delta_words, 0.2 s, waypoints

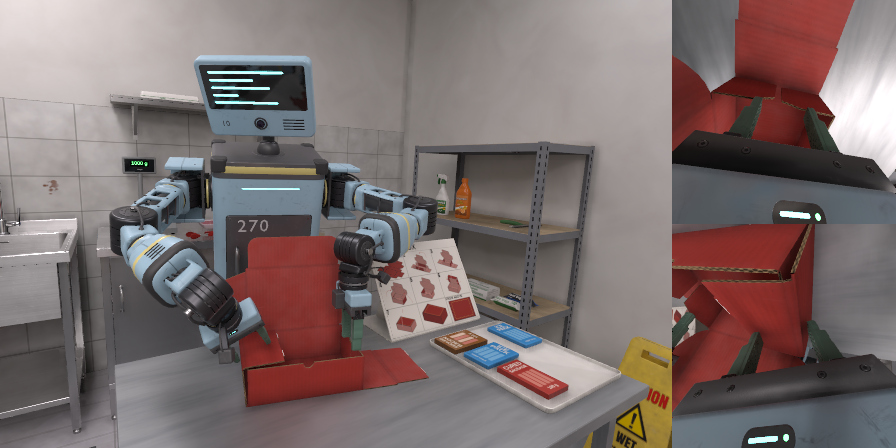R -171 395 770, 24 77 59, -85 46 -26, 63. L 47 393 823, 0 100 -2, 29 -2 -96, 59. Base. Camera 480, 0 16 99, 100 -3 0

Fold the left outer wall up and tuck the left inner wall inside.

R right 7 down 14 away 1 tipnear 3 cw 1 tipleft 8 close 4 L right 1 down 9 tipaway 0 open 2 B500500500
